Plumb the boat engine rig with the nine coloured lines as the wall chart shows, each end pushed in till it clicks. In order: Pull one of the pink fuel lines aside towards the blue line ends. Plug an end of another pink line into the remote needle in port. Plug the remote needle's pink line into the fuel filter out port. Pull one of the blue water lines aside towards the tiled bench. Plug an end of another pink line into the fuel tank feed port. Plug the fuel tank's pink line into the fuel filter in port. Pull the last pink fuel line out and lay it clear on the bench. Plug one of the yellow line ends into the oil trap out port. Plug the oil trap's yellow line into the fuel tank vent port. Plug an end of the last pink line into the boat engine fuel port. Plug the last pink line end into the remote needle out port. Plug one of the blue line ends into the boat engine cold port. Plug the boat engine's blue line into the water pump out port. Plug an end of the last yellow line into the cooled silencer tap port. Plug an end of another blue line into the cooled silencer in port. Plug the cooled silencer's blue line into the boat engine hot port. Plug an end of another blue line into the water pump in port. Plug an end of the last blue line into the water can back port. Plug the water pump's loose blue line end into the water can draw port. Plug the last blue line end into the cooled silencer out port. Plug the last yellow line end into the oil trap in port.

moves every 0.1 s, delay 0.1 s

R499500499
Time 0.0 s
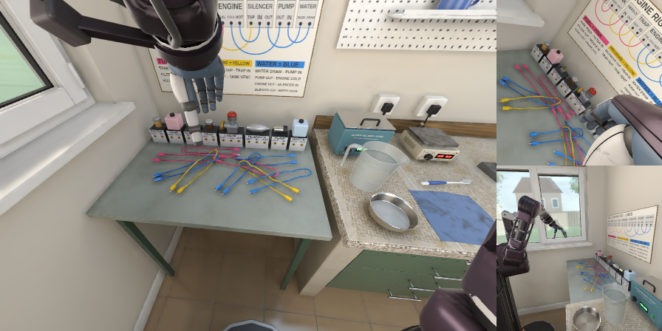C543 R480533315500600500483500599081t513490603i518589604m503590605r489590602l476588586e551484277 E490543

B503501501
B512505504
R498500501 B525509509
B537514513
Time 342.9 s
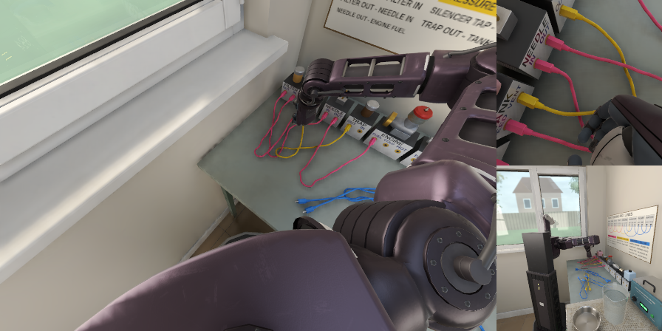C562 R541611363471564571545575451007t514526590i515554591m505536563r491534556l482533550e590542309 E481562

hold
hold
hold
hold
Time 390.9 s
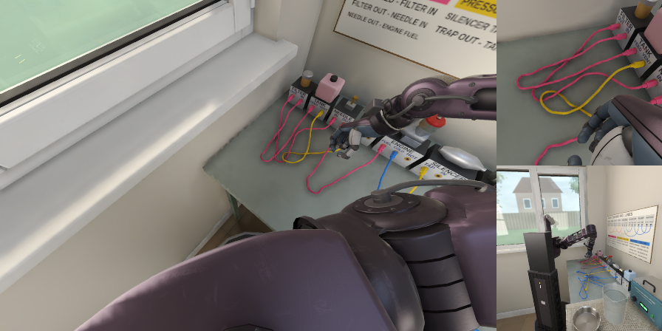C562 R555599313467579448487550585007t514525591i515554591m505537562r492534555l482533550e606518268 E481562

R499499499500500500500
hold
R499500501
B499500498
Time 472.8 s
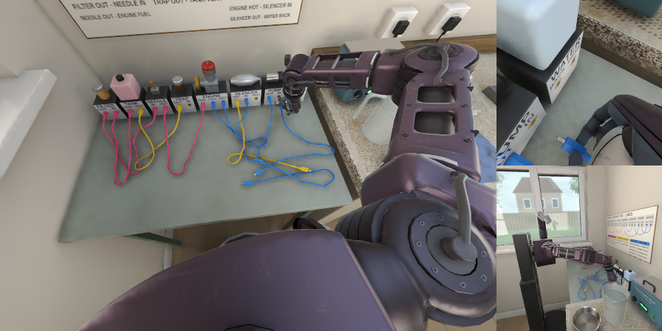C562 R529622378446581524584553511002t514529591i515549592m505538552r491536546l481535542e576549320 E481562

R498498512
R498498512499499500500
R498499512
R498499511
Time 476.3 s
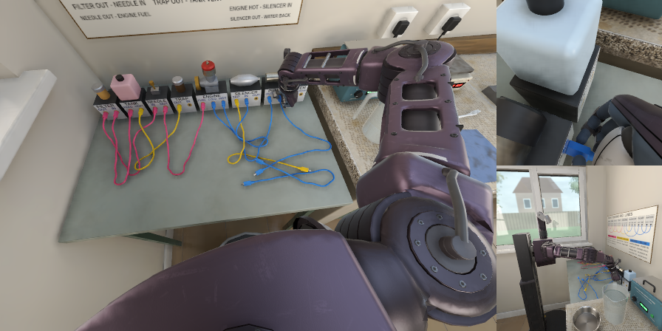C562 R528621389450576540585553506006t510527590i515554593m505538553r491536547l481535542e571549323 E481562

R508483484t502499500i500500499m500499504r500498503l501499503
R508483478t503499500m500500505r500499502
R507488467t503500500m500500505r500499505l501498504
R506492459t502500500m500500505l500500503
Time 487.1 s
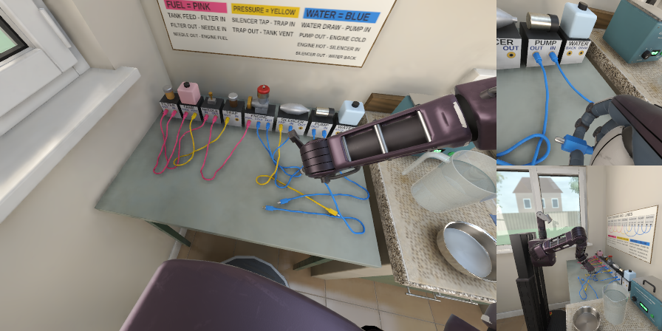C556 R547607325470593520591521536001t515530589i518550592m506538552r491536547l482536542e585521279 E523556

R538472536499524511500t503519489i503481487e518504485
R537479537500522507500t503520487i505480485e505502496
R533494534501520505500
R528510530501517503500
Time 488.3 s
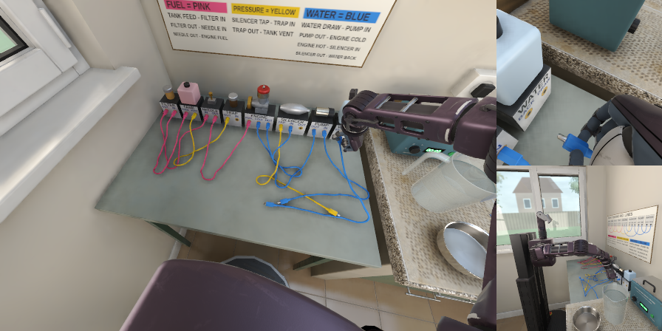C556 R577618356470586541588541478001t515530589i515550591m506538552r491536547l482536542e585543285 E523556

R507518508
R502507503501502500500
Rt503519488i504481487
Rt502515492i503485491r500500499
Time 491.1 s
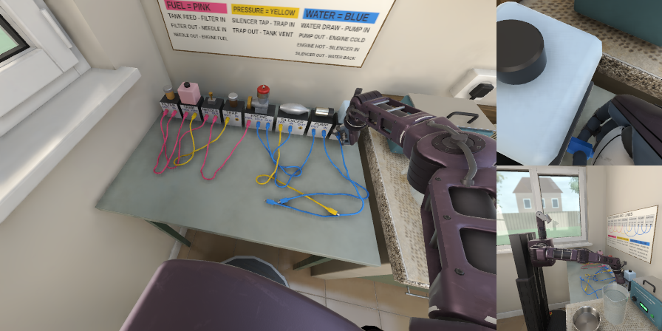C556 R582623370461580545582553478001t512531589i515550592m506538552r491536547l482536542e578555290 E523556

R498497503509505497500
R498497503506503498500
hold
hold
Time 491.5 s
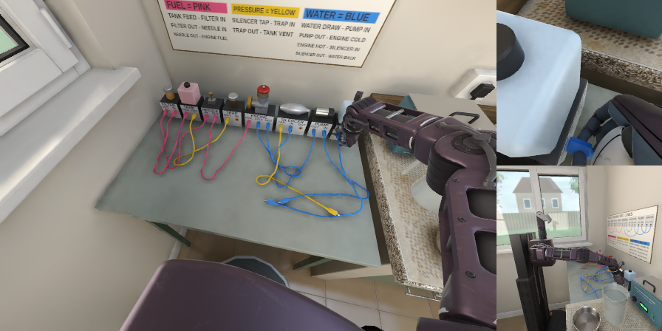C556 R582623370466576555582552479001t512531589i515551592m506538552r491536547l482536542e581553288 E523556

R499497504501500500500
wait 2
R499498502t505518489i505480486m500499501r500500501l500499501
R499499500500500500500t504509495i503488493m500499504r500498502
Rt502498500i500500498m500499507r500499505l501497505
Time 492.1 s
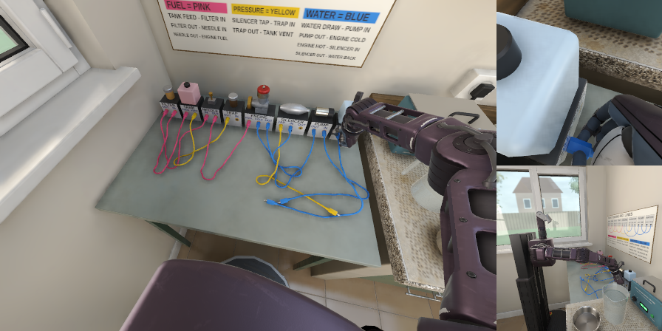C556 R582624370466576555582553479000t512531589i515551592m506537553r491536547l482535543e581553288 E523556

R500497500t501494501i498504499m500501506r500499507l501498507
R501490496t501493502i495504499m500500505l500499506
R501485489500499499500m500499504r500500504l500500504
R497482481499491498500t501498501i499501500
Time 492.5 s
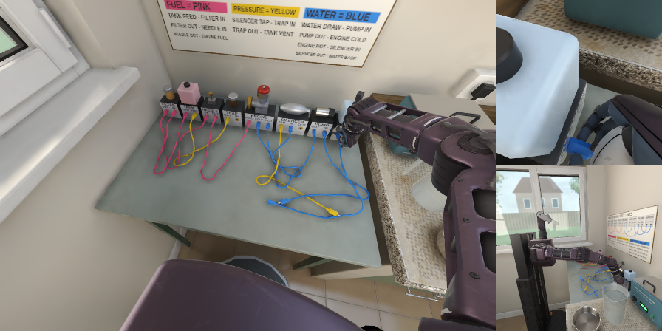C556 R582622368466576555582553479008t514525590i515555592m506537561r491534554l482533550e584549286 E523556

R492483477498483496500e518474485
R485487476497474494500i500499500l500500499e516477485
R479491477497469493500l500500499
R476494476497467493500e515492485
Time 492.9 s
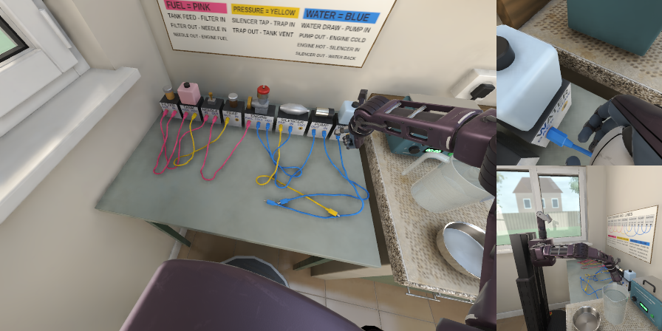C556 R578616360458580543588547500009t515524591i514555592m506536563r491534556l482532550e591541280 E523556

R476494476498467492500e515496485
R476495476499467492500
R475496477500467492500
R475497476500466492500
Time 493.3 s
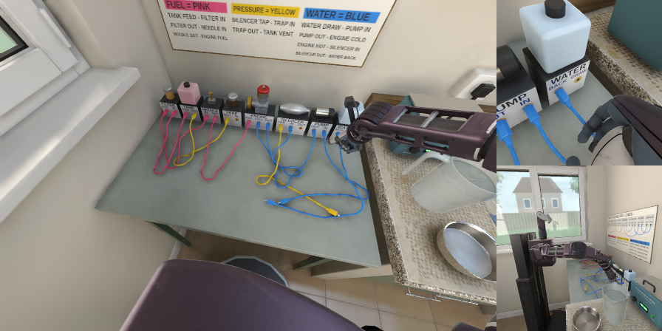C556 R570614351452585523586539534009t515524591i515554592m506536563r491534556l482532550e595539276 E523556

R475498476501467492500
R475499475502467493500
R474500475503467493500e510502488
R474499475504467493500
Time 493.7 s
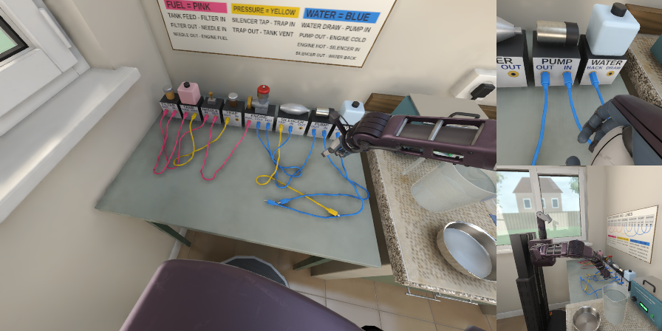C556 R560614339457590501561528574009t515524591i515554592m506536563r491534556l482532550e599537271 E523556

R474499475505467494500
R474501475505467494500
R474503474506466495500
R474506474506467496500e505506494
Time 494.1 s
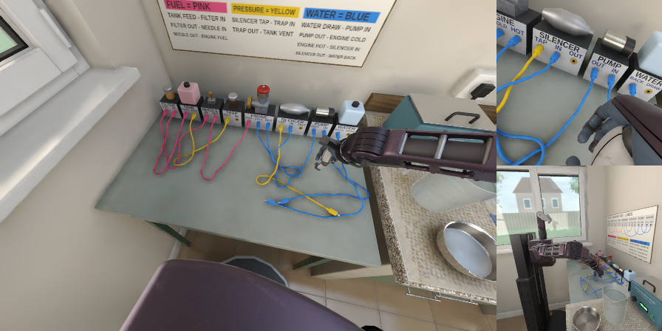C556 R551614330466594491529519594009t515524591i515554592m506536563r491534556l482532550e600537269 E523556

R474508474507467496500e506512494
R474510474508467497500
R474511474508467498500
R474513473508467499500e502512499
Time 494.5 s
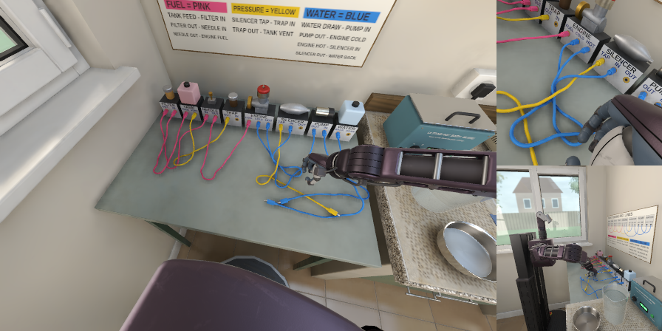C556 R542617320477597488485509598009t515524591i515554592m506536563r491534556l482532550e603540266 E523556

R475511475507469500500e501512500
R484507483505480500500e500505501
R493503493502491500500e500499501
hold
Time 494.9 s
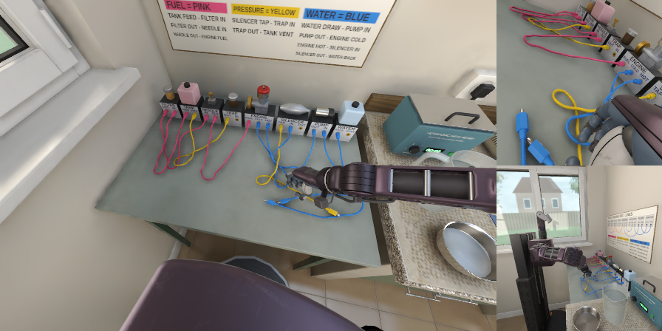C556 R533622310483598489447500585009t515524591i515554592m506536563r491534556l482532550e603544267 E523556

R499500500
hold
R496504497495499502500
R490513493487497504500e485493519
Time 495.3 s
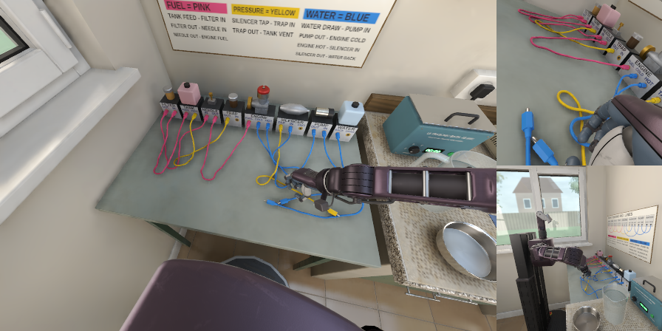C556 R533622310483598489446500584009t515524591i515554592m506536563r491534556l482532550e603544267 E523556

R487518492483496505500e481492524
R488519494486496504500e482498522
R493517496491498503500e488507514
R496516497e497512505
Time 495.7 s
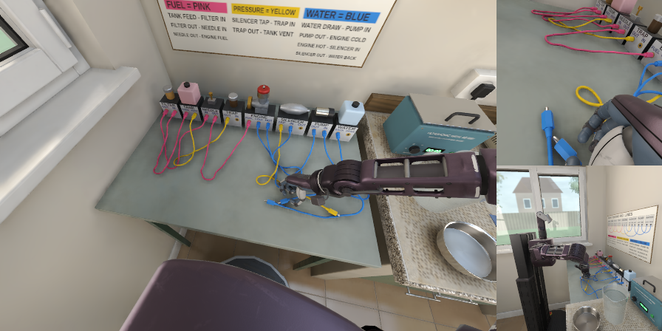C556 R529629307478593469441513580009t515524591i515554592m506536563r491534556l482532550e595543276 E523556

R499511498e502513499
hold
hold
Ri500501501
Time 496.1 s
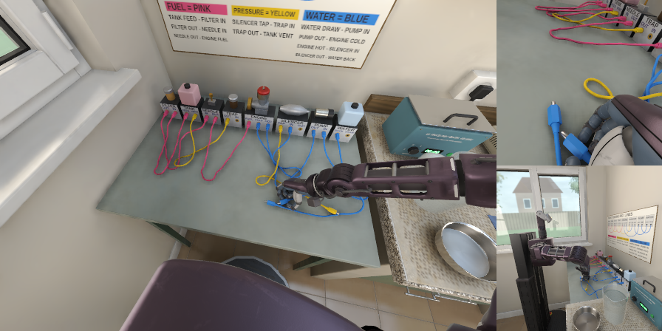C556 R528633307477592467441513580008t515524591i515554591m506536563r491534556l482532550e596547276 E523556

hold
Rt500505499i500497501
R499502499i500496501
Re502506498
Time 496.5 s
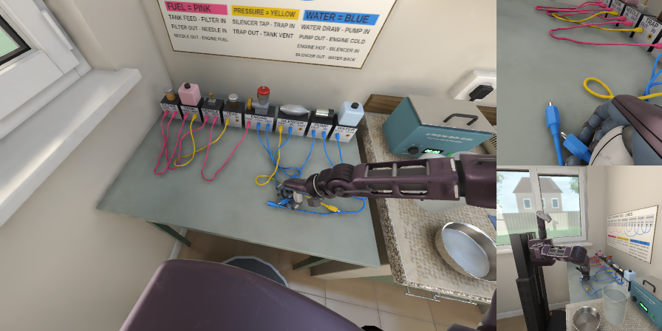C556 R528633307477592468441513580006t515526591i515552591m506536563r491534556l482532550e596547276 E523556

R499503499t500502498i500498499
Rt501511494i502491495m500500498r500500498l500501498
R500502499t502519489i503484490m500500497l501500498
Rt503521487i504482489r500500498l501500498
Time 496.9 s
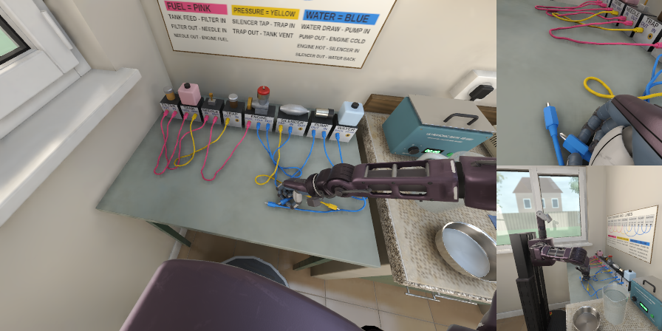C556 R528633307477592468441513580002t515528589i516550589m506536561r492534555l482533549e596548275 E523556

Rt503520488i503482489m500500497r500500498l501500498
Rr500500498
Ri504481488m500500497r500500498l500500498
Rt504520488m500500497r500500498l500500498
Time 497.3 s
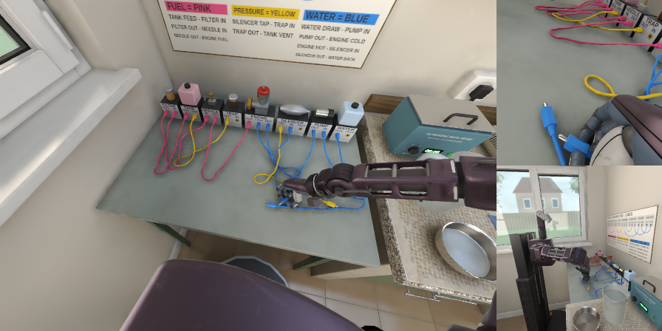C556 R528633307477592468441513580000t514530589i516550590m506536558r492534552l483533547e596548275 E523556

hold
Ri504480487m500500497r500500498l500501498
hold
Rm500501498r500501498
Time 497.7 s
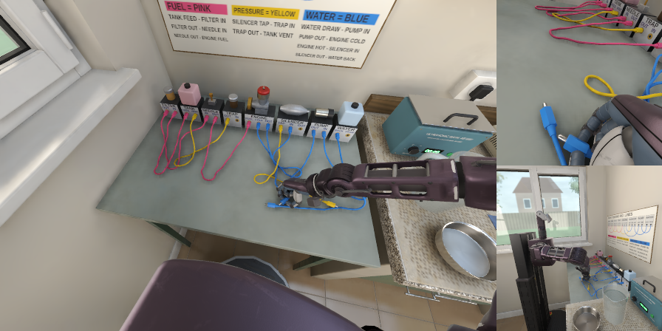C556 R528633307477592468441513580000t514530589i516550591m506536554r492534550l482534544e596548275 E523556

R499498499
R499494499e504501496
R499486499t504519488i504481487m500501499r500501498l500501499e508501491
R499480499t503515492i503485491e510499488
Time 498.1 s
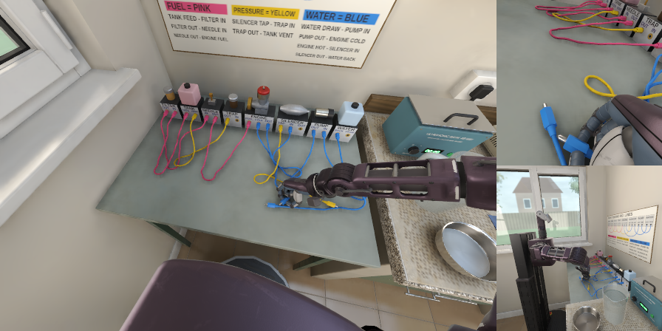C556 R528631307477592467441514580001t514530589i516549591m506537553r492535548l482534544e598548273 E523556

R499474499t502511495i502489494m500501499l500501499e508491490
R499471500t502509496i502490495r500501499
R499479500
R499491500t502510495
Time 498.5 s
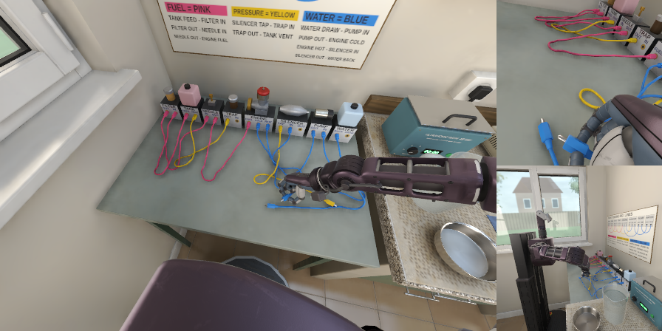C556 R528622307477592467441514580002t514529590i516549591m506538552r492536547l482535542e600545270 E523556

hold
hold
R499499501500502499500
R503495509498513498500
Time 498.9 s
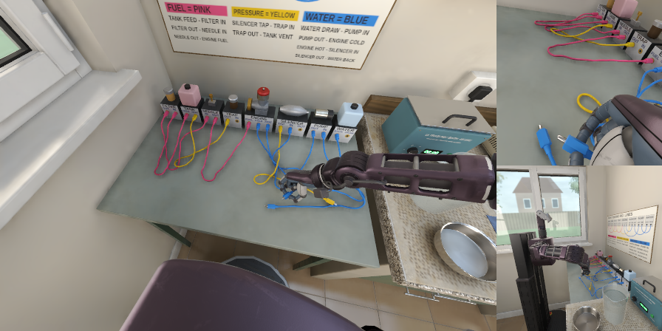C556 R529621307477592467441514580002t514529590i516549591m506538552r492536546l482535542e600545270 E523556

R507491517495526497500
R510489522494533497500
R510489524493535498500t502512494i501489494m500499501
R510489524493536499500t503514493i502487493
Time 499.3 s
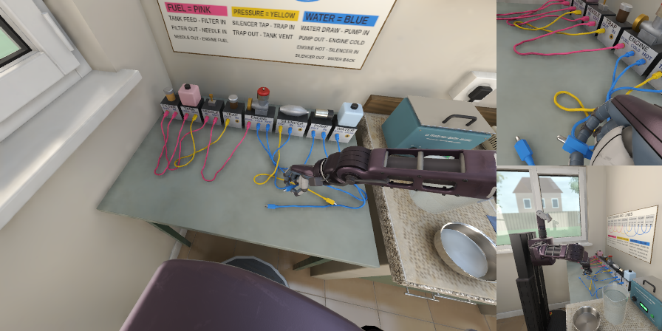C556 R532618313470591470472521594002t514529590i516549591m506538552r492536546l482535542e600543270 E523556

R510489523493536499500t502512494i502489495
R512489523493535500500t503514492i503487493e496495504
R514490523494535500500t503516491i503485491e495494505
R520492523494536501500t504518489i504484489e497496503
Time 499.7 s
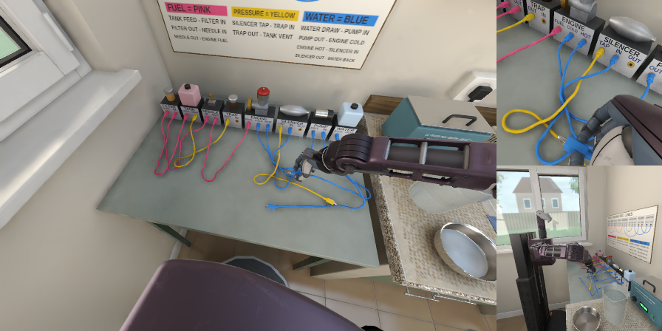C556 R536613323457588479519531593001t514529590i515549591m506537553r492536546l482535542e599541272 E523556

R525494523495536501500t503516491i503486491e499498501
R530496523496536502500t503518489i503484489e499499501
R533497523496535502500t503516491i503486491
R534498523496535502500t503518489i503484489
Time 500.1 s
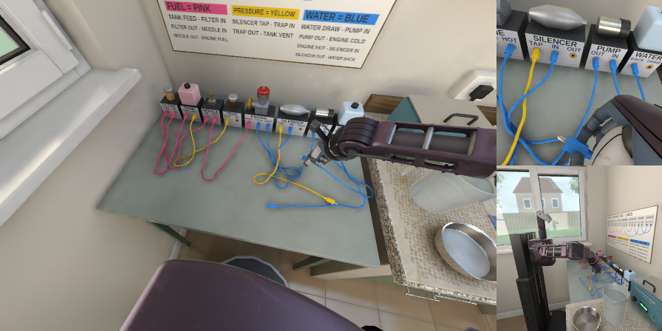C556 R547610333449586497559538571001t514530590i516549591m506537553r492536546l482535542e598540272 E523556

R535497523497535502500t503516491i502485491
R537493523498535503500t504518490i503484490
R540489523499535504500t504520488i503482488
R544488523501534505500t505521486i504480486
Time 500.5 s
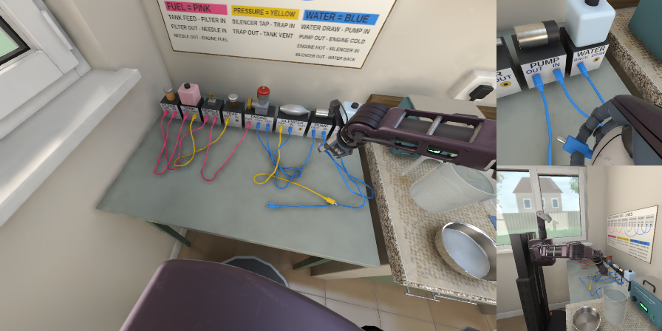C556 R562609343449584518583544534001t514530590i516549591m506537553r492536546l482535542e598541273 E523556

R545490522503532506500
R539505518504526505500
R531521514504520503500
R523532511504515502500
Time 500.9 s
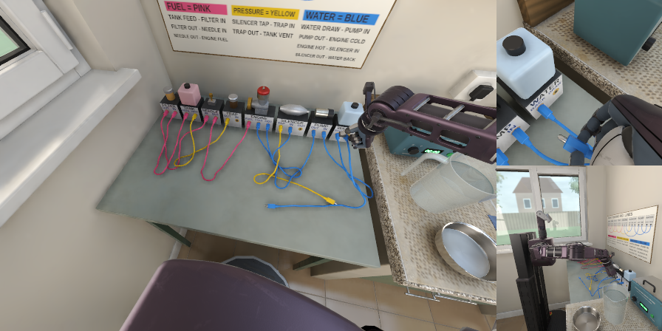C556 R579608352454579540587550500001t514530589i515549591m506537553r492536546l482535542e598544273 E523556

R519533509503513501500e495520506
R517533508503512501500e493519508
R516531507503511501500
R509520504
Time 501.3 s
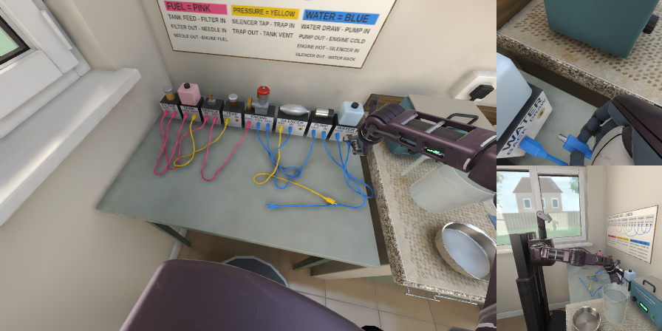C556 R586620356460577550585552488001t514530589i515549591m506537553r492536546l482535542e596550275 E523556

R503508501
Rt503519488i504481487
Rt503515492i503485491m500501499
Rt502510495i502490495
